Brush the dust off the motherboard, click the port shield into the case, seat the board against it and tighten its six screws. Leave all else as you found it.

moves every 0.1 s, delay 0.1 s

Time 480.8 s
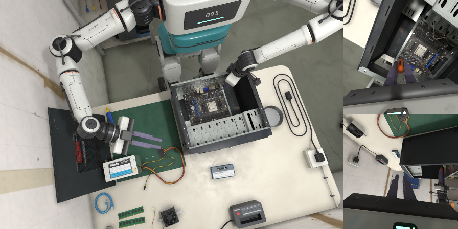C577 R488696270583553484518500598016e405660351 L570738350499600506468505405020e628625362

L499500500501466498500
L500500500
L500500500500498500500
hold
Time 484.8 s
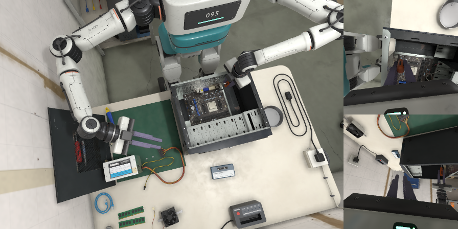C577 R488696270584553485518500598016e405660351 L570738349498600506556506418020e636639363

L500500499501444497500
L500500499501443497500
L501500500501442496500e498495500
L501500500501442496500
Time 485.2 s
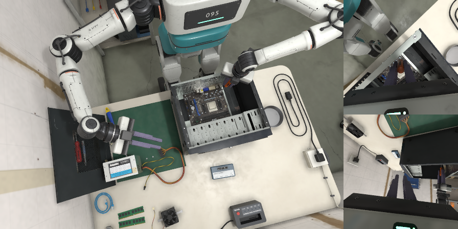C577 R488696270583553484518500598016e405660351 L570738349498600506600502498020e636637363

L500499500501442497500
L500500500501442497500e498495500
L500500501501442497500
L500500500501442497500
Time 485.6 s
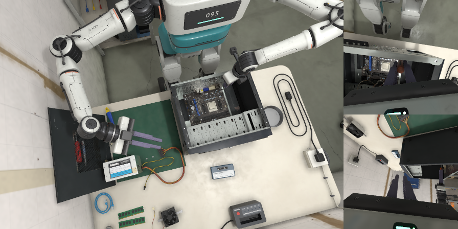C577 R488695270584553484518500598016e405660351 L570738349498600506573497568020e635635363

L501500500501442496500e497494500
L501500500501442496500
L499499501500443497500
L500499501500443497500e496494500
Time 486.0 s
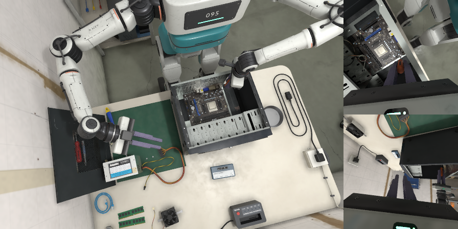C577 R488696270584553485518500598016e405660351 L570738349498600506483494598020e634633363

L500500500501442496500
L499500500501442497500e495493499
L500500500501442497500
L500500501501442497500
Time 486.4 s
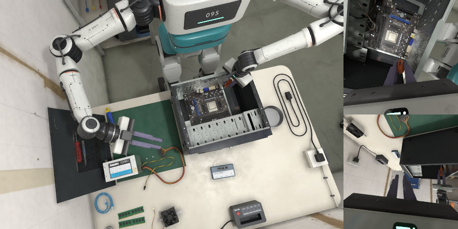C577 R488696270584553485518500598016e405659351 L570738349498600506419495559020e632630362

L500500501501442496500e494492499
L499500500501442496500
L499500499501442496500e492491499
L500500500501442497500
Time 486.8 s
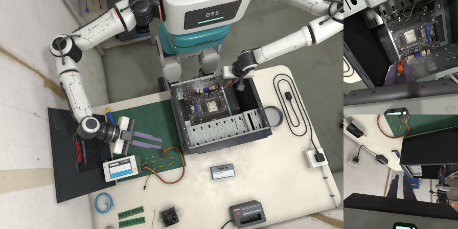C577 R488696270584553484518500598016e405660351 L570738350499600506403500474020e629627362

L500499500501442497500
L500500500501442496500e501501500
L499501500501443496500
L500501500501447497500
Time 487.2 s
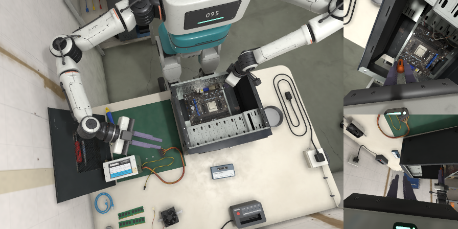C577 R488696270583553485518500598016e405660351 L570739350498600506468505405020e628626362

L500500500501466498500
L500500500
hold
hold
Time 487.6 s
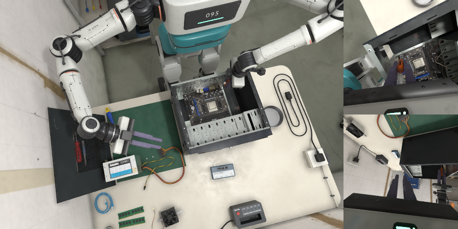C577 R488696270584553484518500598016e405660351 L570739349498600506498506400020e628625362

L500502500499524502500
L500503500499549503500
L500502500499557503500
L500502500499558504500e506507500
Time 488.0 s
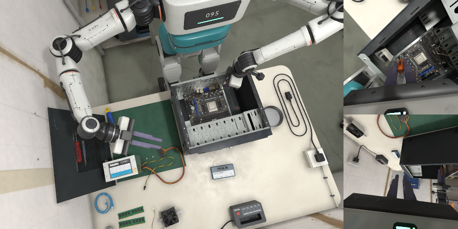C577 R488696270584553484518500598016e405660351 L570739349498600506453505412020e630628362

L501502500499558504500
L501502501499558504500
L501502500499558504500e504506500
L500502500499558504500
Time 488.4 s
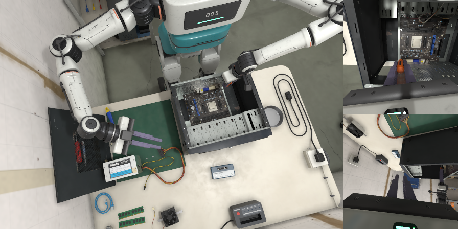C577 R488696270584553484518500598016e405659351 L570739349498600506402500480020e632631362

L500502500499558503500
L501502500499558504500
L501502500499558504500e503505501
L501502500499558504500
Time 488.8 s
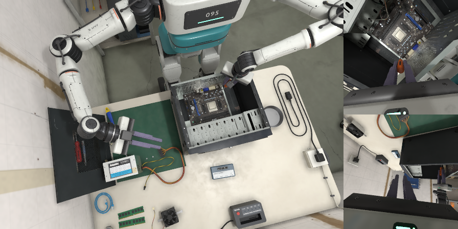C577 R488696270584553484518500598016e405660351 L570739349498600506423495563020e633633362

L500502500499559504500
L500502500499558504500e502505500
L500502500499558504500
L500502500499558504500
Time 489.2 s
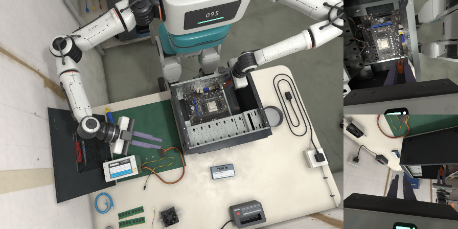C577 R488696270584553484518500598016e405660351 L570739349498600506500494600020e635635362

L500502500499558504500e500505499
L500502500499558504500
L500502500499558503500
L500502500499558503500e500503499
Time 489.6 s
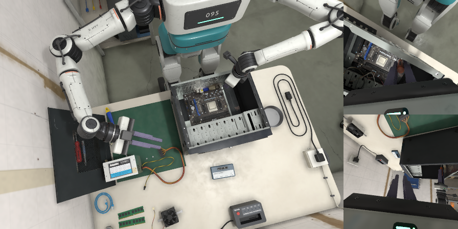C577 R488696270584553484518500598016e405660351 L570739349498600506577497563020e635637362

L500502500499558504500
L500502500499558504500
L500502500499559504500e499502499
L500502500499559503500
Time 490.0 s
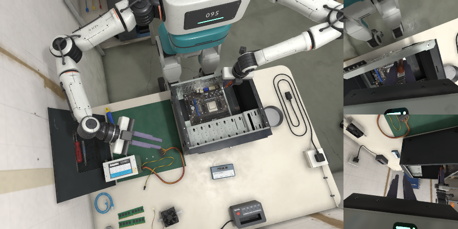C577 R488696270584553484518500598016e405660351 L570739349498600506598503481020e636638362

L500502501498558503500
L500502501498554503500
L500502500499534502500
L500502500500512501500
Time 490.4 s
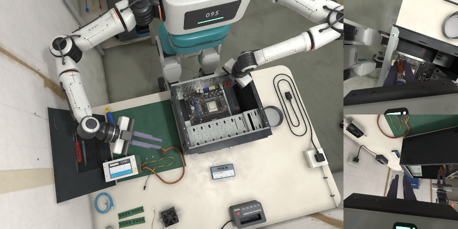C577 R488696270584553484518500598016e405660351 L570739349498600506553506415020e636640362

hold
hold
L500500500500499500500
L500497500500494500500e499495501
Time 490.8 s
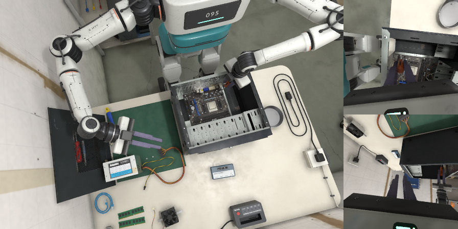C577 R488696270584553484518500598016e405660351 L570739349498600506549506413020e637640362

L500497500500474498500
L500499500501453497500
L501500500501444497500e498497500
L501500499501442497500
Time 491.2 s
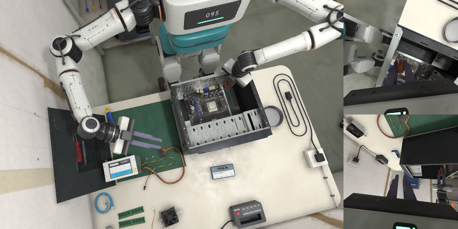C577 R488696270584553484518500598016e405660351 L570739349498600506590504456020e636638363

L500500500501442497500e498495500
L500500500501442496500
L500499500501443496500
L501500500501443497500e499495501
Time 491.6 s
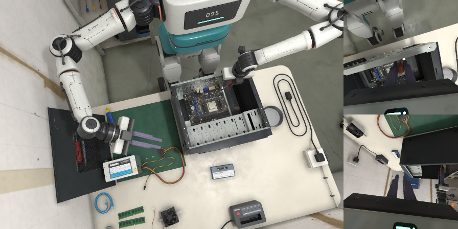C577 R488696270584553484518500598016e405659351 L570739349499600506595499531020e635637362

L501500500501442497500
L500500501501442497500
L500500501501442496500e498495500
L500500500501442496500
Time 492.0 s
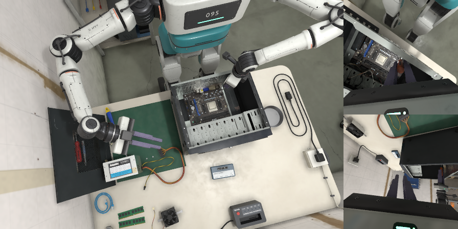C577 R488696270584553485518500598016e405660351 L570739349498600506526494596020e634634362

L500499500501443497500e497492501
L500499500500443497500
L500500501501442496500
L499500501501442496500
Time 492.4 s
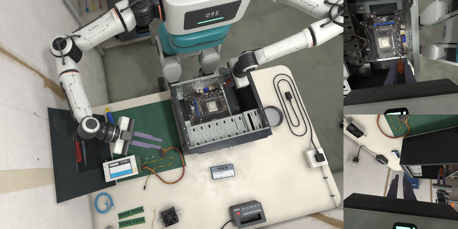C577 R488696270584553484518500598016e405660351 L570738349498600506452494587020e633632362

L499500500501442496500e496493499
L500500500501442497500
L500500500501443497500
L500500500501443496500e493492499
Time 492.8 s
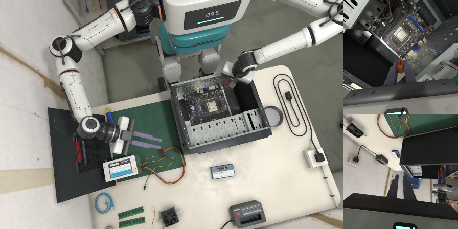C577 R488696270584553484518500598016e405660351 L570738350498600506402497518020e632630362

L499500500501442496500
L499499500501442496500
L500500500501443496500e493490500
L500500499501443496500
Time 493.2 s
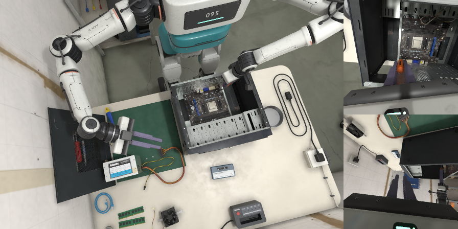C577 R488696270584553484518500598016e405660351 L570738350498600506423503436020e628626362

L500500500501442496500
L500501500501446497500
L500501500500467498500
L499500500500488499500
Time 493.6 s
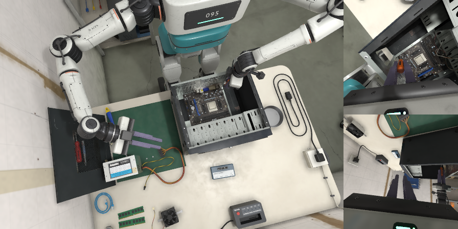C577 R488696270584553484518500598016e405660351 L570739349498600506493506400020e626623362

L500500500
hold
L500500500500501500500
L500502500500504500500
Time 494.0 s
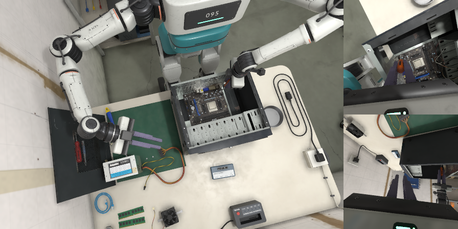C577 R488696270584553484518500598016e405660351 L570739349499600506498506400020e625623362

L500503500500508501500
L501502497500509501500
L502502496500509501500
L501502501499509501500
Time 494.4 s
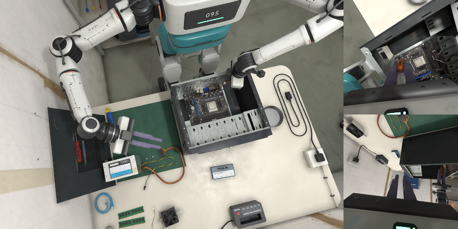C577 R488696270584553484518500598016e405660351 L570739349498600507487507401020e627624362

L500502506498509500500
L498502502499510500500
L498502496501510500500
L501502498501509501500
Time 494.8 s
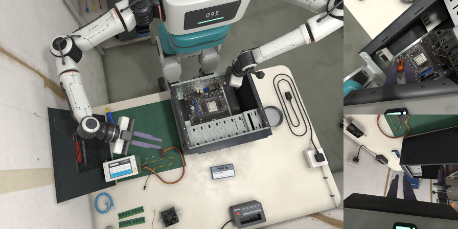C577 R488696270584553484518500598016e405660351 L570739349499600506473506404020e626625361

L504502504499509502500e503499503
L500502503499509501500
L496502499500509500500
L499502498501510500500e502507498
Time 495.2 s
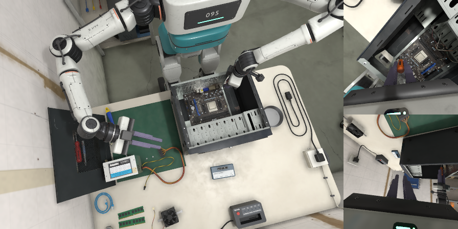C577 R488695270584553484518500598016e405660351 L570739350499600506460505408020e626624361

L505502501500510501500
L502502502499509501500e509509501
L496502502500509500500
L498502499500510500500
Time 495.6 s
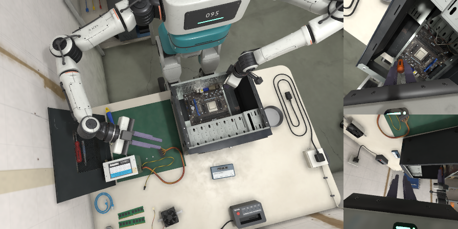C577 R488695270583553484518500598016e405659351 L570739350499600506448504415020e628627361

L505502497500509501500
L505502498500509501500
L501502500499509500500
L499502501
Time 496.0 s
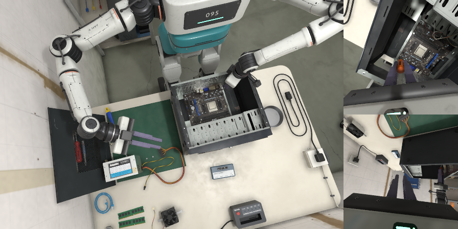C577 R488696270584553484518500598016e405660351 L570739349497600507436503423020e630629362

L500502501499502499500
hold
hold
L501502500500504500500
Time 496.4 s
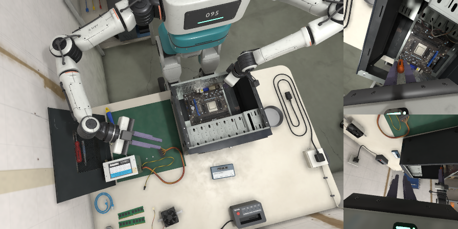C577 R488696270584553484518500598016e405660351 L570739349498600506434503425020e630628362

L501502500500508500500
L501502503500509500500
L501502504500509500500
L500502500500509500500
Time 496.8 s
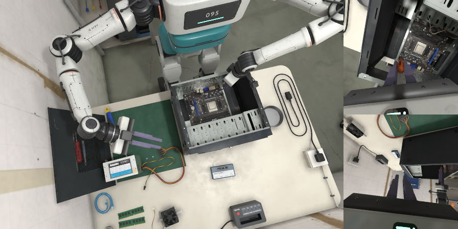C577 R488696270584553484518500598016e405660351 L570739350498600505425502434020e630628362

L499502495501510500500
L501502498500510501500
L504502503499509501500
L500502502499509501500
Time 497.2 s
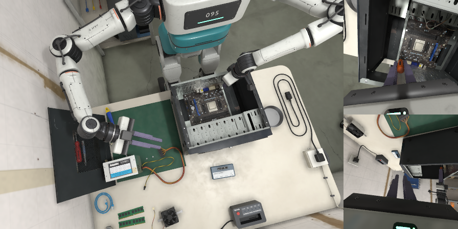C577 R488696270584553485518500598016e405660351 L570739349498600506417502444020e631629362

L496502498500509500500
L500502498500509500500
L505502501500510501500
L502502502499510501500
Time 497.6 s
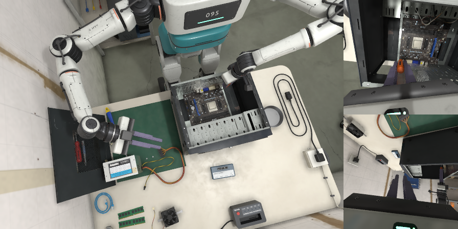C577 R488696270584553484518500598016e405660351 L570739349498600507410501457020e632630362

L496502502499509500500
L499502499500509499500
L504502497501510501500
L503502501500509502500
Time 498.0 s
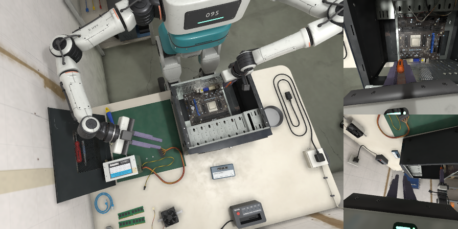C577 R488696270584553484518500598016e405660351 L569739349499600507405501469020e632631362

L498502505499509500500
L498502503499510499500
L501502499501509500500
L502502498501505501500
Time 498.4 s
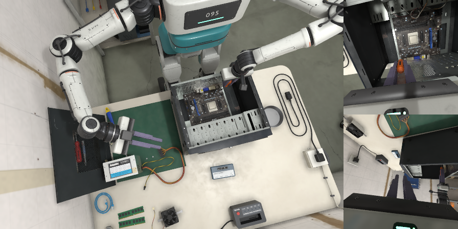C577 R488696270584553484518500598016e405660351 L569739350499600506402500482020e632631362

hold
hold
hold
L501502499499504500500
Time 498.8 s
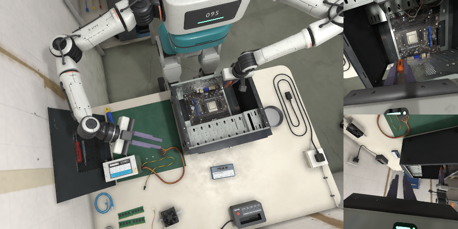C577 R488696270584553484518500598016e405660351 L570739350498600507401499485020e632631362

L501502498499508500500
L500502496499509500500
L499502495499509500500
L502502500499510501500
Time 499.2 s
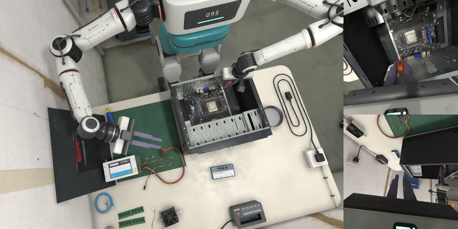C577 R488696270584553484518500598016e405660351 L570739349498600507400499495020e632632361

L504502504498510501500
L500502502499509500500
L496502498500509499500
L500502498500510500500
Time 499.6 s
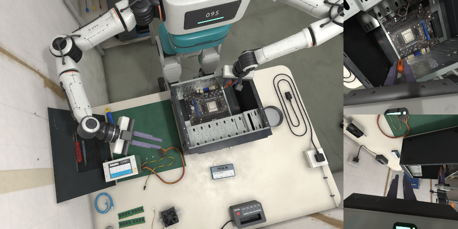C577 R488696270583553484518500598016e405660351 L570739349499600506400498509020e632632361

L505502501499510502500
L502502502499509501500
L496502501500509500500
L499502498500509499500
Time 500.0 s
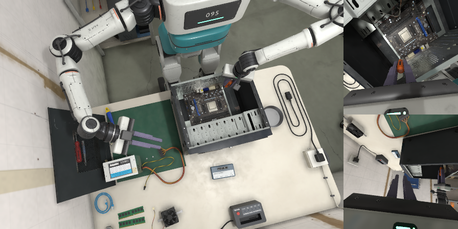C577 R488695270583553484518500598016e405660351 L570739349498600506403497523020e633633362

L505502497500509501500e502499502
L503502501500509502500
L498502504499509500500
L498502500499510499500
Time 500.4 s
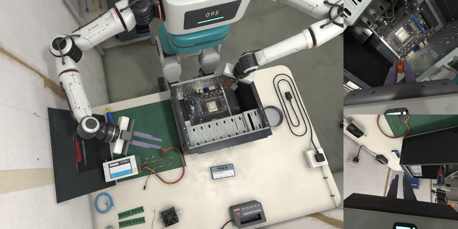C577 R488695270583553484518500598016e405659351 L570739349497600506407495536020e633632362

L502502495501510500500
L502502496500509501500
L501502501498508501500
L500502501498506500500
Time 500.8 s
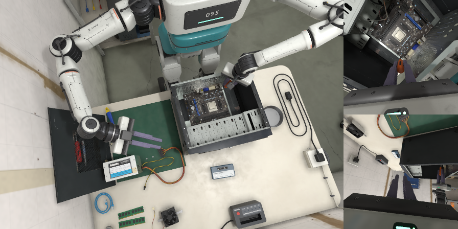C577 R488696270583553484518500598016e405659351 L570739349498600507413495549020e633633362

L500502500
hold
hold
L500502500500504500500
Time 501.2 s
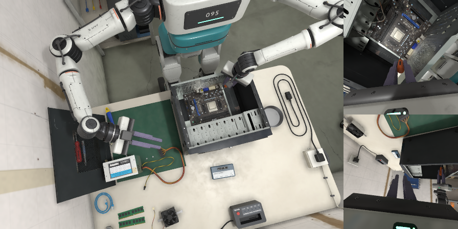C577 R488696270584553484518500598016e405659351 L570739349498600506415495552020e633633362

L501502501500508500500
L503502502499509500500
L504502504499509500500
L500502500500509500500
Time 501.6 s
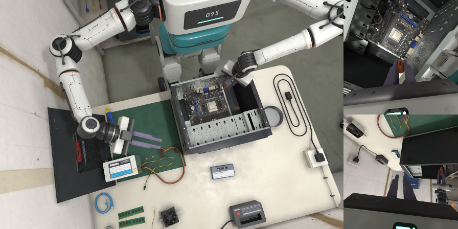C577 R488696270584553484518500598016e405659351 L570739350498600505421495561020e634633363

L495502497501509499500
L499500498501509500500
L505500501500509501500
L502500502499509502500
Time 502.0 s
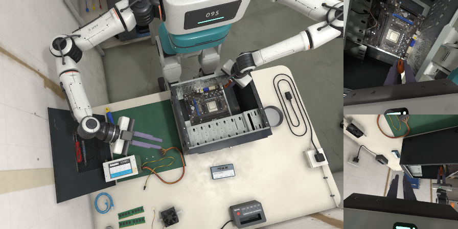C577 R488696270584553485518500598016e405659351 L570740349499600507430494571020e634634362

L496500501499509500500
L498500499500510499500
L504500497501510501500
L502500500500508502500
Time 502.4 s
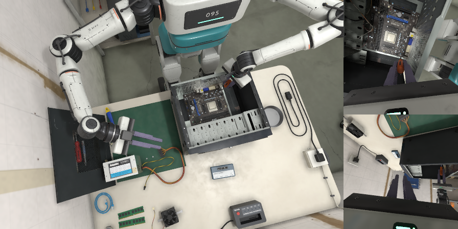C577 R488696270584553484518500598016e405659351 L570740349498600507443493582020e634635362

L498500504499508500500
L498500500499509499500
L501500495501510500500
L502500499501509501500e500499501
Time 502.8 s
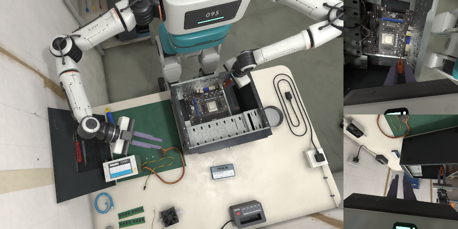C577 R488696270584553484518500598016e405659351 L570740349499600506453494588020e634636362

L501500505499509501500
L500500504498509500500
L500500500501508500500
L500500498502505500500
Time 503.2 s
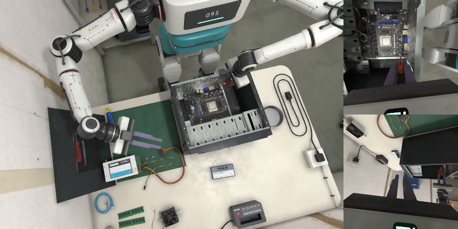C577 R488696270584553484518500598016e405660351 L570740350498600506467494594020e634635362

hold
hold
L500500500499523501500
L500501500499545502500
